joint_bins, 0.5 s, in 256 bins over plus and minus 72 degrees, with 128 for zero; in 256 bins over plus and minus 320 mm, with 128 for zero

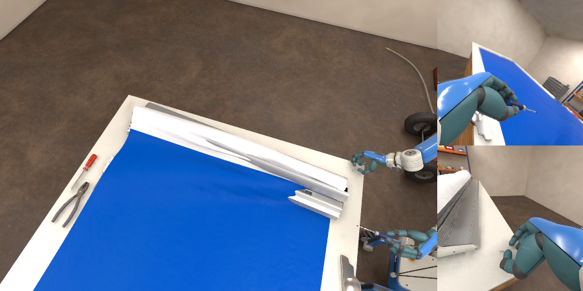R joints 52 41 -62 88 20 -59 119, 707 -104 12, 35 45 -82, 79 -62 0, 5, tips 18 33 106, 18 61 108, 6 43 74. L joints 32 33 -24 120 -25 -102 135, 633 263 244, 94 0 -34, 0 -100 0, 7, tips 15 -36 124, 23 -58 124, 6 -57 125. Torso joints 662. Base. Camera 1073 708 1161, 19 -49 -85, -91 -41 4

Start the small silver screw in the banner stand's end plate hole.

131 135 123 124 145 153 106 14 128 128 128 128 128 128 128 128 128 128 128 128 128 128 128 128 0 128 128 128 128 128 128 128 128 128 128 128 128 128
